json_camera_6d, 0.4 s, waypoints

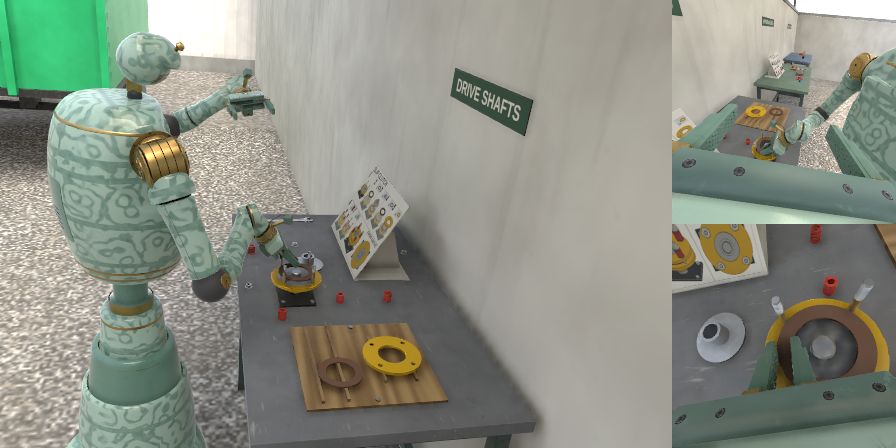R -127 115 1694, 59 64 49, 26 42 -87, 17. L -259 -351 1748, 37 54 -75, -93 20 -32, 110. Base. Camera 890, 10 -91 -40
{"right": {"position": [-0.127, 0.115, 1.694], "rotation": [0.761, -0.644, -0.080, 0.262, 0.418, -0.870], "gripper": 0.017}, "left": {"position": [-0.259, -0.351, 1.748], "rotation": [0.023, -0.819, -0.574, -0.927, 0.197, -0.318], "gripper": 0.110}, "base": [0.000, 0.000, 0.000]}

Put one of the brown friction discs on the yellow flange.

{"right": {"position": [-0.129, 0.126, 1.699], "rotation": [0.761, -0.644, -0.080, 0.262, 0.419, -0.869], "gripper": 0.000}, "left": {"position": [-0.259, -0.351, 1.748], "rotation": [0.023, -0.818, -0.574, -0.927, 0.197, -0.318], "gripper": 0.110}, "base": [0.000, 0.000, 0.000]}
